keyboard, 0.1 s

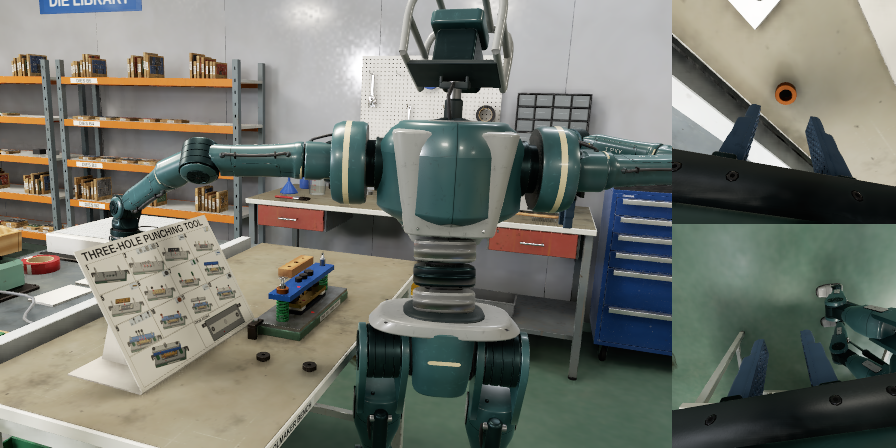R 601 293 1459, 0 100 0, -12 0 -99, 36. L -533 479 1404, -8 100 -3, 26 0 -97, 49. Base. Camera 561, 1 21 98, 100 -2 0

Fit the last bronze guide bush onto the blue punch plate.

L> a1 f12
